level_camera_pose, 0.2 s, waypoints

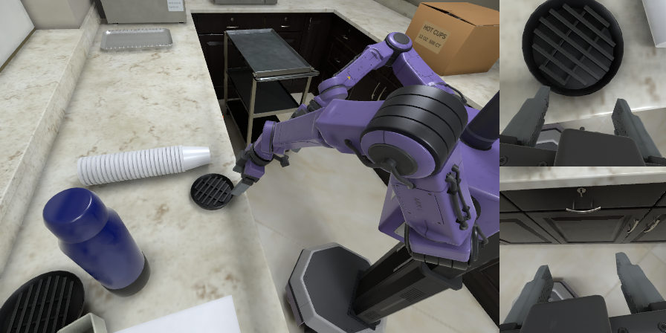R 178 557 639, -52 82 -23, -41 0 91, 77. L 2 585 474, -43 90 5, 2 -5 100, 77. Camera 636, 5 74 67, 100 -7 0
R545639410448582477459500591077 L501646368457590505502495600077

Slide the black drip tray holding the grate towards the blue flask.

L501646371459591494481497598077
